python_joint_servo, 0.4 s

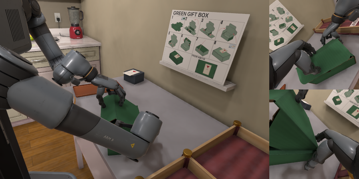R joints 64 39 -105 52 -8 37 84, 621 -88 55, -6 18 -98, 38 91 14, 96, tips 17 -10 123, 29 102 125, 6 104 124, -13 40 66. L joints 16 15 -57 111 -22 -92 69, 482 -3 161, 14 3 -99, -98 -16 -15, 54, tips 17 -12 124, 27 -82 125, 6 -82 125, -13 -40 67. Torso joints 759. Base. Camera 559 -601 529, 2 89 -45, 100 0 4
right.servo_j([1.109, 0.679, -1.825, 0.906, -0.143, 0.647, 1.466])
right.gripper.move(0.096)
right.move_thumb(0.017, -0.010, 0.123)
right.move_index(0.029, 0.102, 0.125)
right.move_middle(0.006, 0.104, 0.124)
right.move_ring(-0.013, 0.040, 0.066)
left.servo_j([0.280, 0.256, -0.995, 1.940, -0.382, -1.599, 1.204])
left.gripper.move(0.054)
left.move_thumb(0.017, -0.012, 0.124)
left.move_index(0.027, -0.082, 0.125)
left.move_middle(0.006, -0.082, 0.125)
left.move_ring(-0.013, -0.040, 0.067)
torso.move(0.759)
base.move(0.000, 0.000, 0.000)

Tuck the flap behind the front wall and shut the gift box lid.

right.servo_j([1.108, 0.682, -1.824, 0.911, -0.145, 0.645, 1.466])
right.gripper.move(0.095)
right.move_thumb(0.016, -0.010, 0.123)
right.move_index(0.029, 0.104, 0.125)
left.servo_j([0.249, 0.326, -1.107, 1.890, -0.637, -1.474, 1.366])
left.gripper.move(0.048)
left.move_thumb(0.017, -0.015, 0.123)
left.move_index(0.027, -0.081, 0.125)
left.move_middle(0.006, -0.080, 0.125)
